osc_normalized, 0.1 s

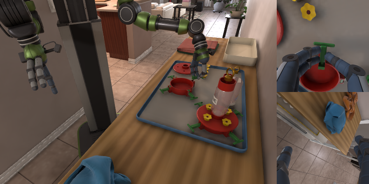R 492 -149 228, 64 11 -76, 77 -4 64, 126, tips 0 -75 146, 12 74 147, -12 74 147. L 390 521 65, -2 1 -100, 100 1 -2, 6, tips 0 12 144, 12 -11 146, -12 -12 146. Base. Camera 1016 -7 510, -78 25 -57, 33 94 -5

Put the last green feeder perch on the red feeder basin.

[0.000, 0.000, 0.000, 0.000, 0.000, 0.000, -1.00, 0.000, 0.000, 0.000, 0.000, 0.000, 0.000, 0.000, 0.000, 0.000, -0.001, 0.004, -0.001, 0.000, 0.000, 0.000, 1.00, 0.000, 0.000, 0.000, 0.000, 0.000, 0.000, 0.000, 0.000, 0.000, 0.000, 0.000, 0.000]
